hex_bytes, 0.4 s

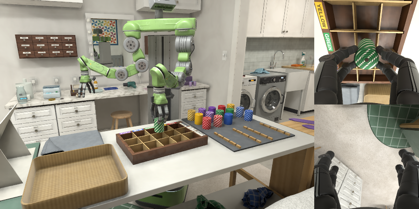R -562 363 1629, 0 100 0, -27 0 -96, 126, tips 18 -74 147, 18 74 147, -18 74 147, -18 -74 147. L 8 387 1072, 0 100 0, 45 0 -89, 34, tips 19 25 146, 18 -25 146, -18 -26 146, -18 26 147. Base. Camera 535, 0 27 96, 100 1 0

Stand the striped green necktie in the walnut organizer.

8008008008008008000008008008008008008008008008008008008008147F9ADB80680A800DA880080080080081A7F98008217FA8007DE7EF800800800
